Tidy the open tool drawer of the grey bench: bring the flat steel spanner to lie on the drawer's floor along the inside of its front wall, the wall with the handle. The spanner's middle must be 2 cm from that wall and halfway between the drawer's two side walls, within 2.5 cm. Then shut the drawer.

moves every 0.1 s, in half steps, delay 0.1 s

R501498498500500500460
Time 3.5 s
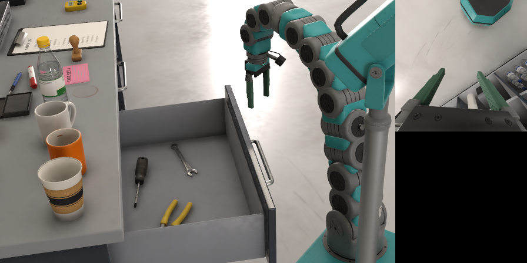C531 R529758713500600500439500420080e560677662

R492492490500502500460
R479480480502508501460
R459464466502514501500
R444450454501518502500
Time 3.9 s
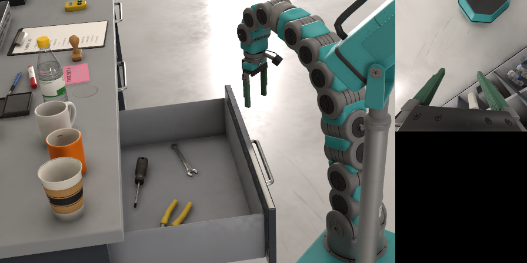C531 R524754709500600501435501424073e557675658

R437444448503520505463
R436440445503520505500
R437440442502518507500
R435442441504518507500
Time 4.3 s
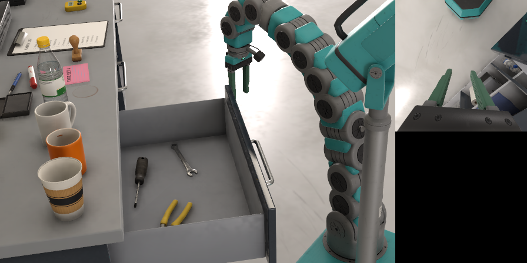C531 R512743699498600503425501433042e552672651

R438442440504516509500
R440444438503516511500
R441444436503516513500
R441446434504514516500
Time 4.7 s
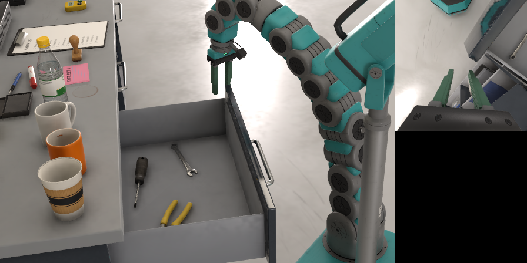C531 R496728683490599508417497445036e547668638

R443452429502512515500
R444460423500510515500
R445474419497510512500
R451488414494508509500
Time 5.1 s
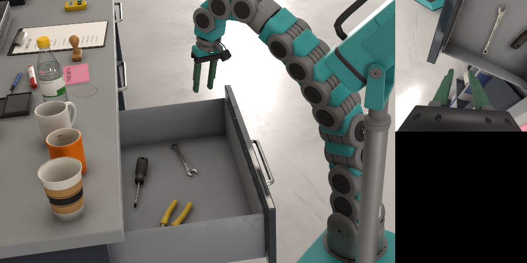C531 R484720668482598511413490451036e546667630

R457514414491508502500
R464538418489508493500
R470558426489506487500
R476574434490504485500
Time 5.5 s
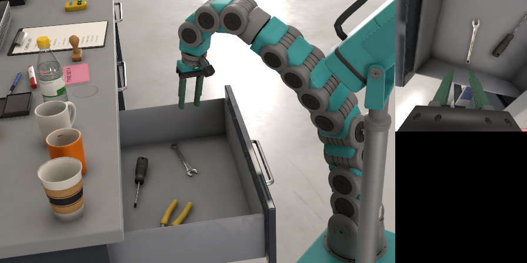C531 R474728647487599506410490458036e537670620

R482580443492504485500
R486580451493504486500
R490568462495502488500
R491548473496500493500
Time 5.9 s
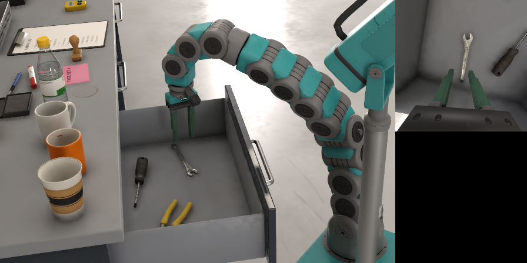C531 R470745636498600501408499461036e528676615

R496528484497500495500
hold
hold
hold
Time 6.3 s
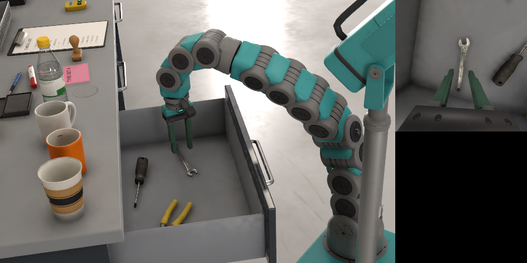C531 R470749634500600500408500461036e526678614

hold
hold
R504498501
hold
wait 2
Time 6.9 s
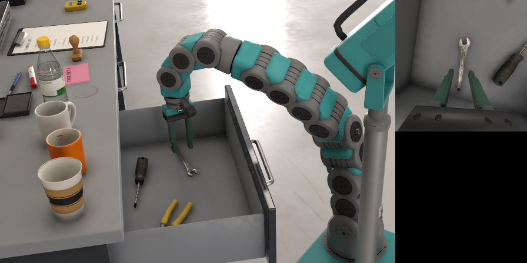C531 R470749634500600500408500461036e526678614

R502512501500502500500
R499526502502506501500
R499530502
R499526502499504502500
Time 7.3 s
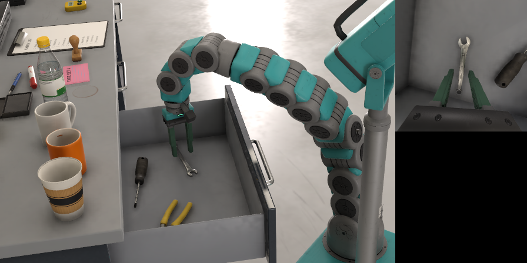C531 R470753635501600500407501463036e526679613

R499522502
R502518501
R504510499
hold
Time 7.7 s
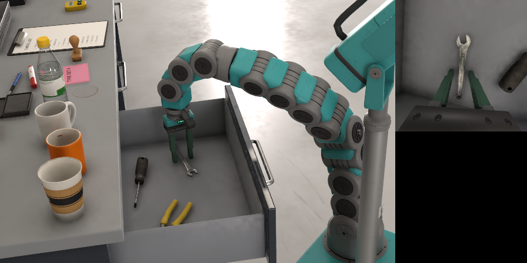C531 R469758635500600500407500465036e525681612

hold
R500498500500500500464
hold
hold
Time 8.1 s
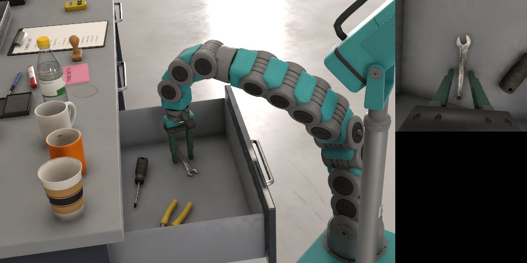C531 R469758635500600500407500464031e525681612

hold
hold
hold
hold
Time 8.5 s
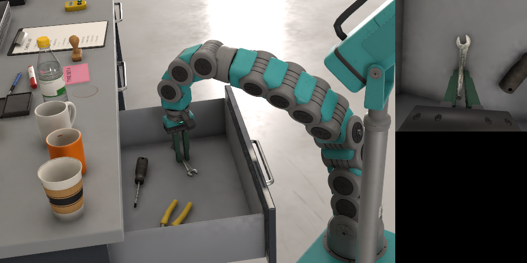C531 R469758635500600500407500464013e525681612

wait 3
Re503492511
Re505488518
Re506490516
Re505494514
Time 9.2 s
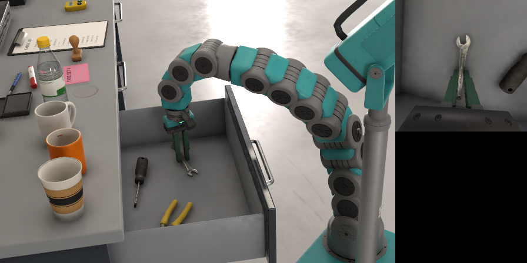C531 R469758635500600500407500464013e526679616

Re505496514
Re506496516
Re505496518
Re504498518
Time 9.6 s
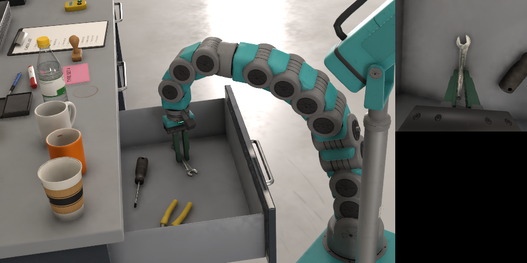C531 R469758635500600500407500464013e527678618

Re504500518
Re504500518
Re504502518
R504488499
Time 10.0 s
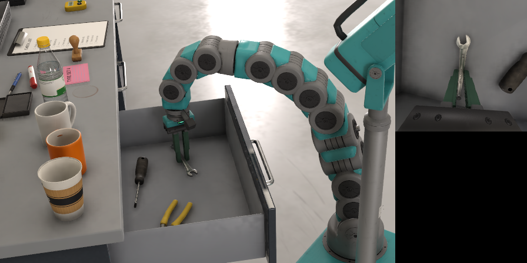C531 R469758635500600500407500465013e528678624

R508470494
R520468479502504501500
R535482456501510498500
R551492435501514496500
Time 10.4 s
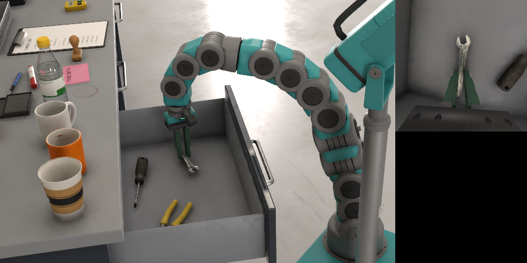C531 R471754632500600501406500466013e531676622

R562496423501516496500e550484453
R567496419499516496500e552486452
R568496417497516495500e551488449
R571500422501516490500e542492453
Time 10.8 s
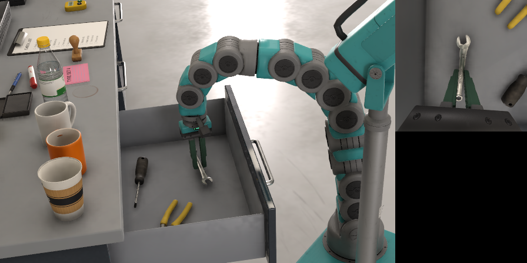C531 R486754614503600502402503478013e545672608

R576504427502514484500
R569508444501508482500
R550508468501504480500
R531508486500502484500
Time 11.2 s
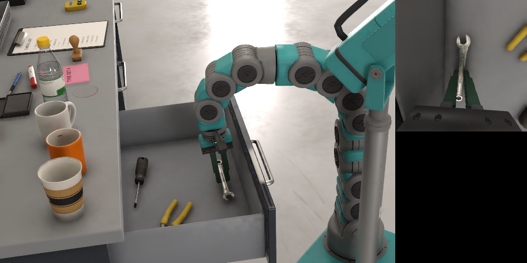C531 R499755601511599503402512486013e550671601

R518512495
R511510499
hold
hold
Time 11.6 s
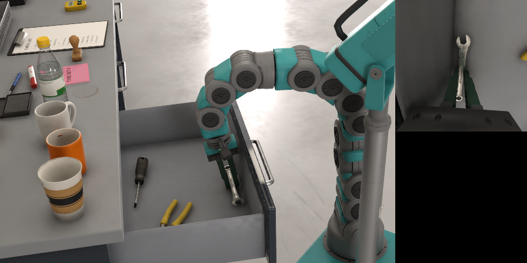C531 R504758599519598503403519487013e549672599

hold
R502500501500500500510
R502500501500500500506
hold
hold
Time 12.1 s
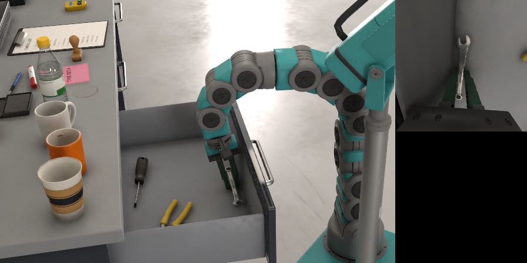C531 R504757599519598503403519487020e549672599

R496488501499500502500
R494468500498500508500
R488442499497500518500
R480420499497500526500
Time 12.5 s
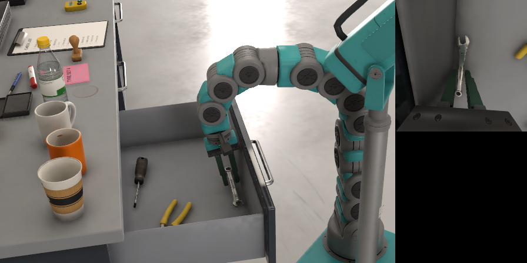C531 R502750599512599502402512487019e553670600

R480404499496500532500
R486394498495500534500
R498390499495498536481e580472517
R514394502495498536500e590476518
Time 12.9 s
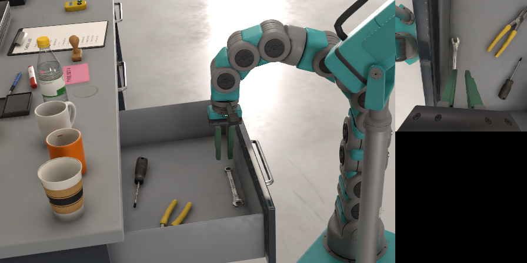C531 R499728599487599498402487486019e569663602

R538406506495500536500e612484514
R564426509497500534500e635496514
R578460511496500532500
R578498511495500526500
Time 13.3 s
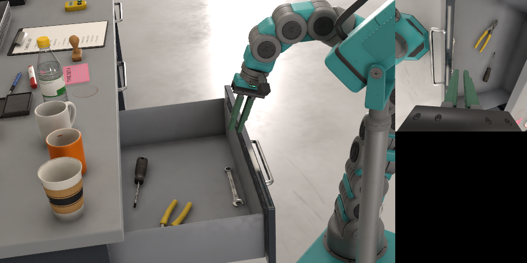C531 R512713600461592494409461487002e597662606

R570520510498500524500
R551544510497500526500
R537566508497500526500
R515566504498500522500
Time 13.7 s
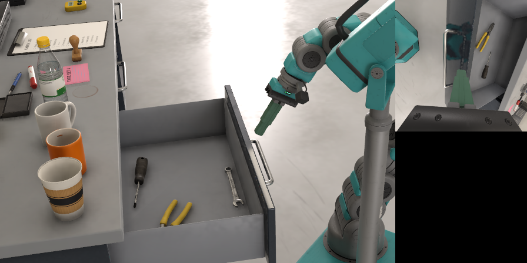C531 R523723602444582492419443488000e623674609

R498550501497500518500
R491530502497500512500
hold
hold
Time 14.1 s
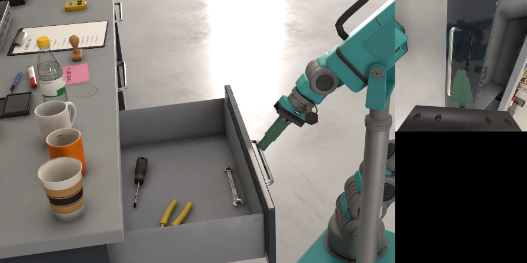C531 R523730602436576491425435489000e629679610

hold
hold
hold
R498502501
R495502503
